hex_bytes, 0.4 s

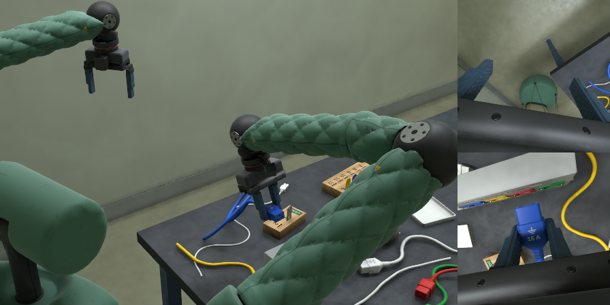R 94 845 1224, 26 95 -20, -81 10 -58, 33. L -336 668 1568, 0 100 0, 96 0 -29, 110. Camera 1013, 0 48 87, 100 1 0

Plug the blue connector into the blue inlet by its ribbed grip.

8053887E781C7FE804C9280A808805800800801000
